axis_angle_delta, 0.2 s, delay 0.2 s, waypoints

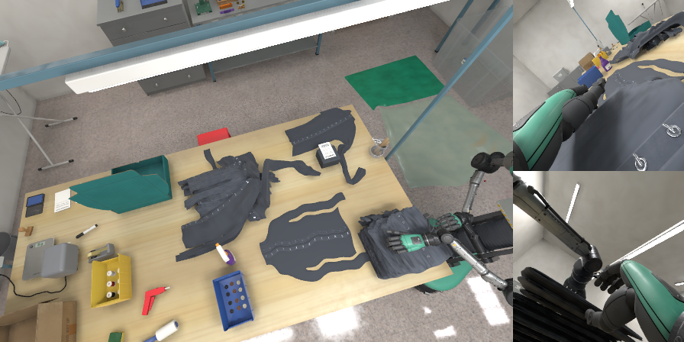R 386 -57 189, 97 16 -16, 15 1 99, 43, tips 15 18 124, 21 75 125, 4 76 126, -12 76 121, -28 78 109. L 615 -38 157, 42 -2 -91, -90 3 -43, 0, tips 64 -95 79, 23 -81 105, 5 -84 111, -13 -79 106, -32 -68 91. Base. Camera 1222 72 1450, 0 -44 -90, -99 15 -8

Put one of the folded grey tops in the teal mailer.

right position: 1.1 0.1 -0.1; rotation: -0.01 0.89 0.46 0.6; gripper: 4.3; thumb: 0.0 0.0 0.0; index: 0.0 0.1 0.0; middle: 0.0 0.1 -0.1; ring: 0.0 0.0 0.0; little: 0.0 0.0 0.0
left position: 0.0 0.0 0.0; rotation: -0.45 -0.88 -0.15 0.6; thumb: -0.1 0.0 0.0; index: 0.0 0.2 0.0; middle: 0.0 0.0 0.0; ring: 0.0 0.0 0.0; little: 0.0 0.0 0.1
base: 0.0 0.0 0.0
